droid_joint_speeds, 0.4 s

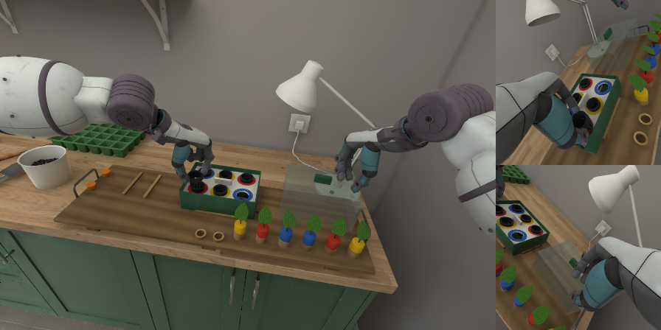R joints 118 77 -63 110 89 -77 14, 673 -413 1144, -1 0 -100, 94 34 -1, 25, tips 21 35 153, 34 81 154, 9 81 154. L joints 140 41 -97 116 80 -59 43, 685 -8 1085, 2 -1 -100, -78 63 -2, 21, tips 22 -30 153, 22 -88 154, 9 -55 78. Torso joints 383. Base. Camera 171 -193 1488, 82 6 -56, 13 -99 8

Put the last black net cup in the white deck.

[0.00, 0.00, 0.00, 0.00, 0.00, 0.00, 0.00, 0.79, 0.000, 0.000, 0.000, 0.000, 0.000, 0.000, 0.000, 0.000, 0.000, -0.09, -0.45, 0.08, -0.38, 0.14, 0.09, -0.30, 0.95, 0.000, 0.000, 0.000, 0.000, 0.000, 0.000, 0.000, 0.000, 0.000, 0.001, 0.000, 0.000, 0.000]
